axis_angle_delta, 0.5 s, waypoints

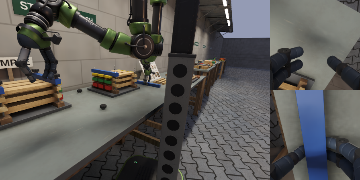R 205 -580 23, 0 0 -100, 25 97 0, 24, tips 0 -20 145, 12 21 147, -12 21 146. L 296 476 259, 0 0 -100, -9 100 0, 37, tips 0 28 145, 12 -26 146, -12 -27 147. Base. Camera -139 798 354, 31 -91 -28, -94 -34 4

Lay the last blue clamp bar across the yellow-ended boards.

right position: 2.2 1.9 9.6; gripper: 0.9; thumb: 0.0 2.1 -0.9; index: 0.0 -1.8 -0.6; middle: 0.0 -1.6 -0.6
left position: 0.0 0.0 0.0; gripper: 3.8; thumb: 0.0 0.0 0.0; index: 0.0 0.1 0.0; middle: 0.0 0.0 0.0
base: 0.0 0.0 0.0
